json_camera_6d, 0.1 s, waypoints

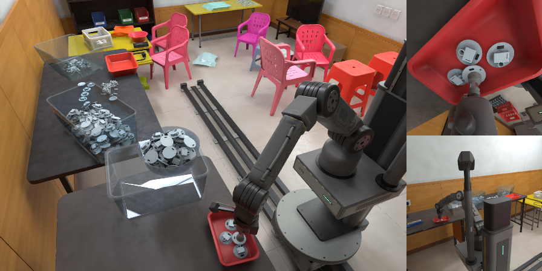R 111 315 800, -6 79 61, 13 -60 79, 40. Base. Camera 769, -1 -76 -65
{"arm": {"position": [0.111, 0.315, 0.800], "rotation": [-0.990, -0.123, 0.065, 0.127, -0.601, 0.789], "gripper": 0.040}, "base": [0.000, 0.000, 0.000]}

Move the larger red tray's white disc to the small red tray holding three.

{"arm": {"position": [0.113, 0.298, 0.788], "rotation": [-0.990, -0.122, 0.066, 0.126, -0.596, 0.793], "gripper": 0.040}, "base": [0.000, 0.000, 0.000]}
